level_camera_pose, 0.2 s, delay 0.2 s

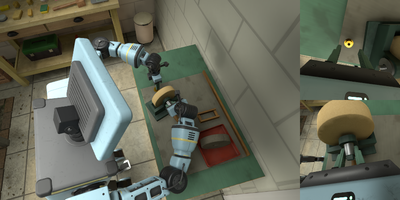R 58 946 490, -35 75 56, 85 0 53, 27. L -21 981 660, 3 100 -5, 33 -6 -94, 53. Base. Camera 1922, -5 87 48, 100 6 0
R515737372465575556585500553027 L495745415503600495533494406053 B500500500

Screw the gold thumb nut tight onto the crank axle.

R515736372465575557585500553000 L494750415500600501532501405053
